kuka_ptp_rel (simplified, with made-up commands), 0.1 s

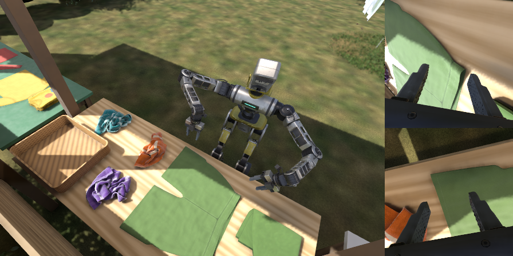R joints 124 52 -119 109 -79 77 -127, 450 -237 953, 17 0 -99, 1 100 0, 60. L joints 66 52 -54 81 105 -79 19, 532 227 921, 15 -63 -76, 13 78 -61, 60. Torso joints 334. Base. Camera 1157 118 1936, -59 -30 -75, -51 86 6

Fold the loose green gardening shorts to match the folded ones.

R: PTP_REL {A1 -0.06, A2 0.00, A3 -0.03, A4 -0.03, A5 -0.04, A6 -0.06, A7 -0.02}
L: PTP_REL {A1 3.53, A2 -2.40, A3 -4.43, A4 -1.14, A5 -0.55, A6 -0.19, A7 2.00}
